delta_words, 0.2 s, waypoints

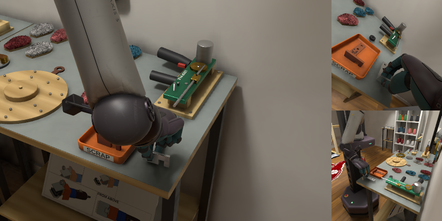R -8 482 511, 4 99 12, 36 -13 92, 1, tips 15 39 123, 23 55 125, 6 55 125, -10 40 60, -21 40 55. Base. Camera 519, 2 60 80, 100 -4 0

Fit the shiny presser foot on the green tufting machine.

R up 31 tipaway 0 close 1t502517493i499492497m499493497r500500498l500500499 B500500500
